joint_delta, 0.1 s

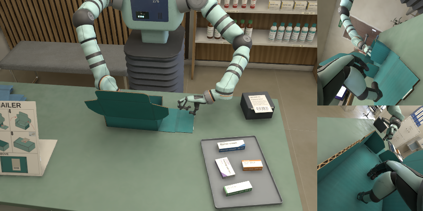R joints 98 22 -137 71 22 27 60, 499 -25 15, 4 0 -100, 8 100 1, 46, tips 13 10 105, 18 68 105, 3 68 105. L joints 32 55 -41 79 149 -60 -89, 487 226 49, 31 -43 -85, -1 89 -45, 22, tips 16 -16 89, 13 -66 92, 5 -37 62. Torso joints 317. Base. Camera 1462 312 967, -73 -15 -67, -17 98 -4

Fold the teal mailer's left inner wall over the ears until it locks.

R479493506481498502491485t501509499i501502500m501500500 L483477552493488464525502t498502502i500500500m500500499
